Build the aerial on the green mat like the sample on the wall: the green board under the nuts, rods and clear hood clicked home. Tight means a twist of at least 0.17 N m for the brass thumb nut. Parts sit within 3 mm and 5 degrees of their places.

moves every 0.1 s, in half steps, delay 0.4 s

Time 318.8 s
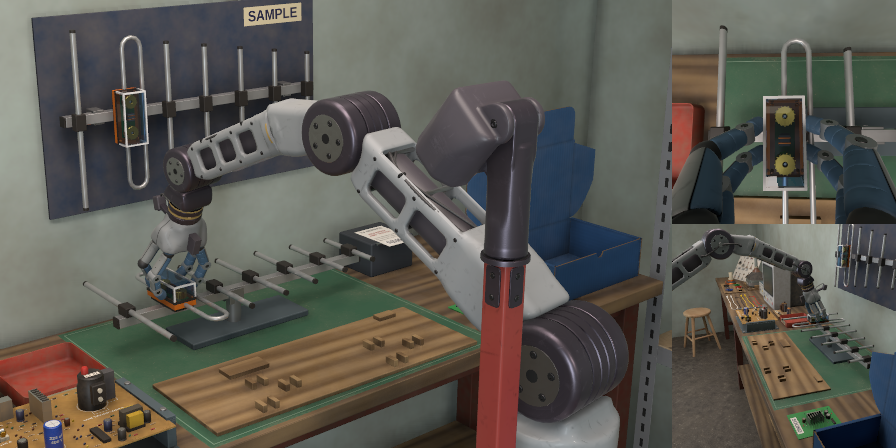C518 R426671693476593528577501564042t519472646i518530647m482529647r482472646e506585613

Rt500491501i500509500m500509500r500492501
Ri500507500m500507500
Rt500496500i500504500m500504500
Rr500498500
hold
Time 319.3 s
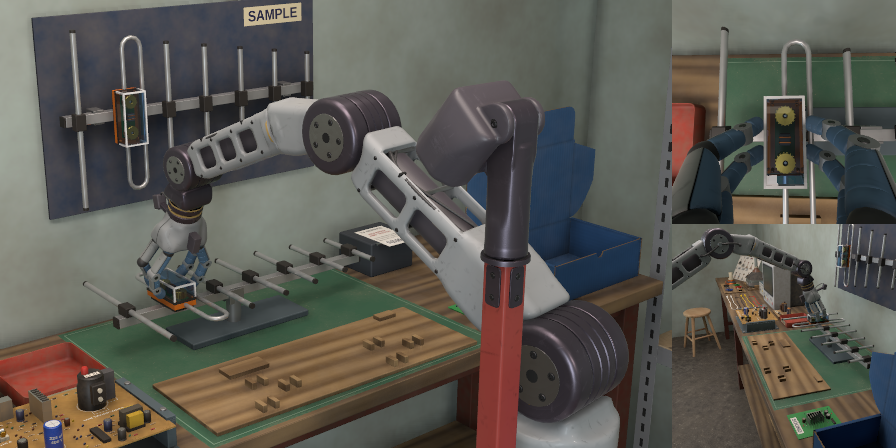C518 R426670693475593529577501564045t519470646i518531646m482531646r482470646e506584613

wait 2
R500476500
R503452499
R513430488
R527430474
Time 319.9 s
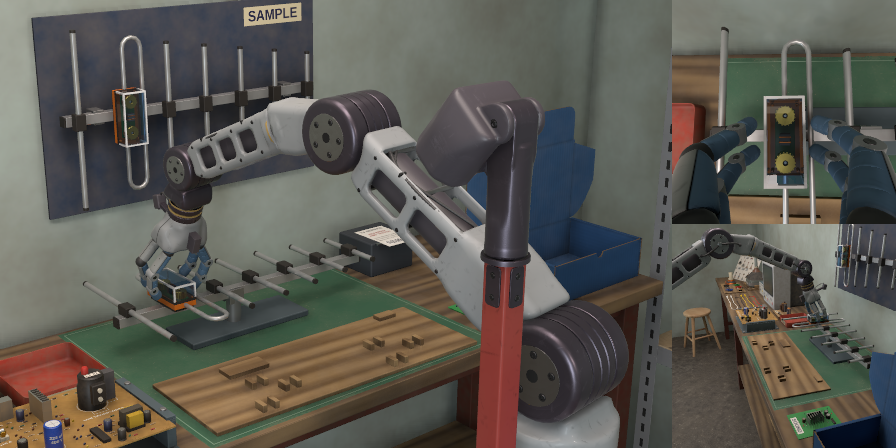C518 R426670693475593529577501564059t519463646i518538646m482537646r482463647e506584613

R547430456502502501500
R563440441
R576450431502500501500
R577458429502500501500
